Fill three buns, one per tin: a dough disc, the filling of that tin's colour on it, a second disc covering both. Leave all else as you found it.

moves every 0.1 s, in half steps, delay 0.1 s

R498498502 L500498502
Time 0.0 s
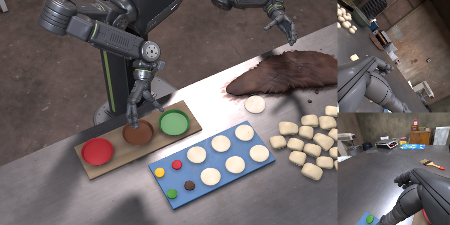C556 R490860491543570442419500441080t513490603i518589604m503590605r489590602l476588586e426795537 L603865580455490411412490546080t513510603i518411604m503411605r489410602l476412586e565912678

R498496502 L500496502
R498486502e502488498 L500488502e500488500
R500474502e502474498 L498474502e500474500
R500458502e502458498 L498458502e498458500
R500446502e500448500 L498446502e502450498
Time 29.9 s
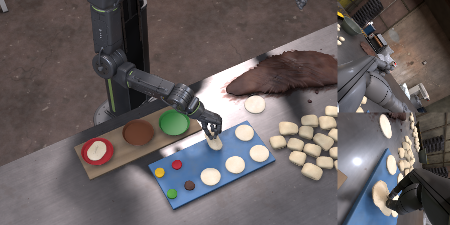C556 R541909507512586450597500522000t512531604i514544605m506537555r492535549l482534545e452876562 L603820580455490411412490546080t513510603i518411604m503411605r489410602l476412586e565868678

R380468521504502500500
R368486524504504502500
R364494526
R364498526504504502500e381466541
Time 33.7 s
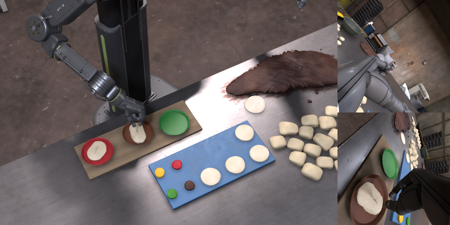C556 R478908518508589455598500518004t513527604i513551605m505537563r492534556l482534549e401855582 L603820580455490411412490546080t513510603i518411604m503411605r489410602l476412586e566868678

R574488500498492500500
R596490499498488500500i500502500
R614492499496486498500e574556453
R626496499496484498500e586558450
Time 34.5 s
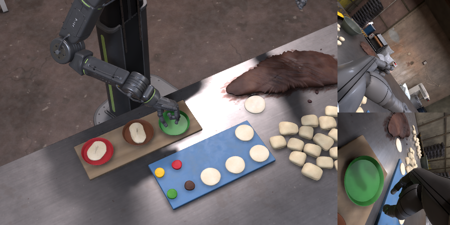C556 R513907517515587454595500531014t512520604i513558605m505537563r492534556l482534549e426871568 L603821580455490411412490546080t513510603i518411604m503411605r489410602l476412586e566868678

R630502502496484498500e611528458
R630502500498482498500e613520460
R632502500498482498500
R632502500496482498500
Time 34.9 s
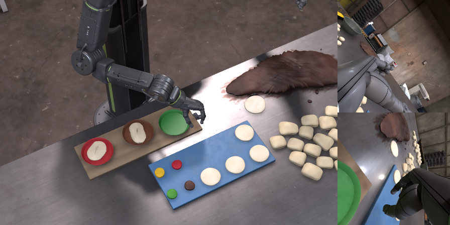C556 R535908517520587454592500540014t512520604i513558605m505537563r492534556l482534549e444875561 L603820580455490411412490546080t513510603i518411604m503411605r489410602l476412586e565868678

R630502500496484498500
R628502500496484498500
R622506499498486498500
R604514500498486498500
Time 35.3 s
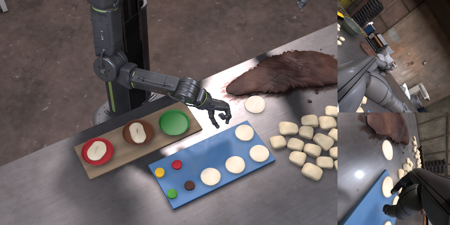C556 R557908517524586454587501549014t512520604i513558605m505537563r492534556l482534549e463874555 L603821580455490411412490546080t513510603i518411604m503411605r489410602l476412586e565868678

R582524502498490498500
R550530502e543486483
R524530502e519490485
R506520500500498498500
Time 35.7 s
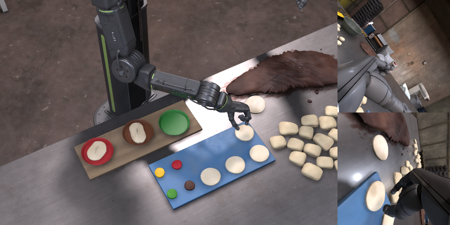C556 R570912517527585455585501553014t512520604i513558605m505537563r492534556l482534549e473871552 L604821580455490411412490546080t513510603i518411604m503411605r489410602l476412586e565868678

hold
hold
hold
hold
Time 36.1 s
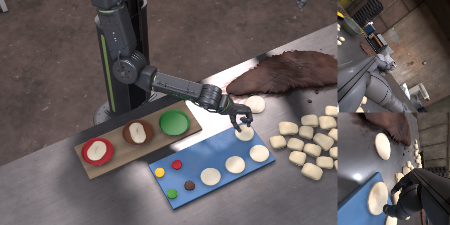C556 R571914517528585455584500554014t512520604i513558605m505537563r492534556l482534549e473871552 L603820580455490411412490546080t513510603i518411604m503411605r489410602l476412586e565868678

R498508500
R500516498
R502526498
R502532498
R500528500
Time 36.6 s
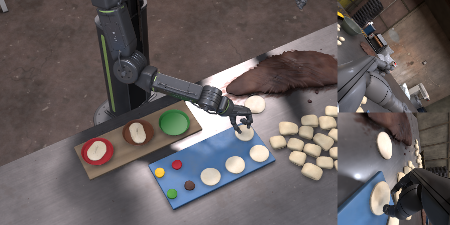C556 R571917516528585455584500554014t512520604i513558605m505537563r492534556l482534549e474871552 L603820580455490411412490546080t513510603i518411604m503411605r489410602l476412586e565868678

R498520500
hold
hold
hold
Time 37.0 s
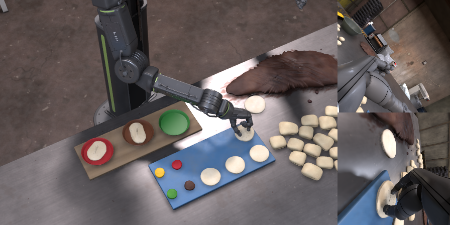C556 R571920516529585455584500554014t512520604i513558605m505537563r492534556l482534549e474871552 L603820581455490411412490546080t513510603i518411604m503411605r489410602l476412586e565868678

R498504500t501503500i500498500l501499501
Rt501505500i500496500
Ri500496500
Rt501504500i500496500
Rt501504500i500495500
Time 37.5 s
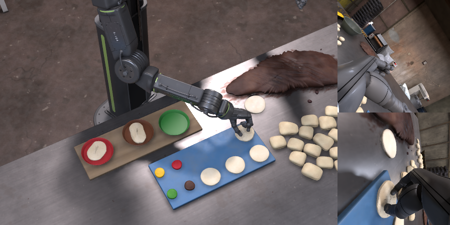C556 R572920516529585455584500554009t511524604i512555605m505537563r492534556l482533550e474871552 L603820581455490411412490546080t513510603i518411604m503411605r489410602l476412586e566868678

hold
Rt502504500i501495500
Rt502505500i501494500
hold
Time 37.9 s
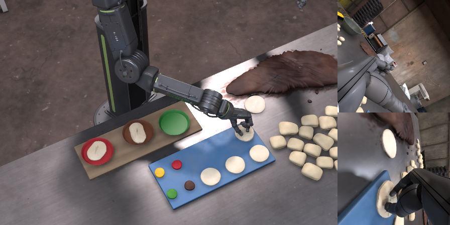C556 R572920516529585455584500554005t511526605i513552606m505537563r492534556l482533550e474871552 L603820581455490411412490546080t513510603i518411604m503411605r489410602l476412586e566868678

Rt501505500
Rt501506499i501492498m500500499
Rt502512497i502487496m500500497r500500498l500500498
Rt503515495i503484494
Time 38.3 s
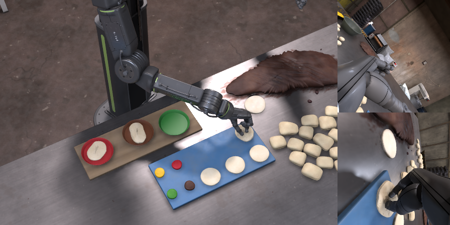C556 R572920516529585455584500554000t511529605i513548606m505537562r492534556l482533550e474871552 L603820581455490411412490546080t513510603i518411604m503411605r489410602l476412586e566868678

Rt502513495i502487495m500500497r500500497
Rt502510497i502490497m500500497l501500498
Rt502507498i501492497r500500498
Rt502506498i501493497m500500497r500500498l501500498
Rt502506498i501495498r500500498l500500498
Rt502504499i501496499r500501498
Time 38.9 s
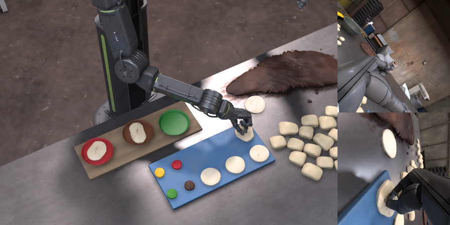C556 R572920516529585455584500554000t512531604i514545605m505537556r492533551l482533546e474871552 L603820581455490411412490546080t513510603i518411604m503411605r489410602l476412586e565868678

R496500500t501506498i501494498l500501499
R496494500
R496480502r500501499
R496458502i501494498
R484436505
